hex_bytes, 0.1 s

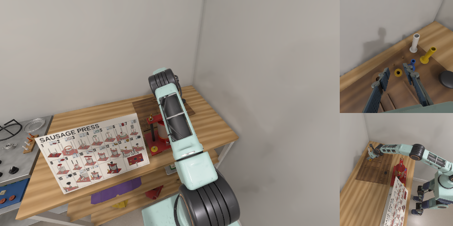R -46 626 872, -2 82 57, 100 0 4, 47. Base. Camera 710, 0 70 71, 100 0 0

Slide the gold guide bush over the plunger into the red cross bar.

7E380682B800800800A94800800800
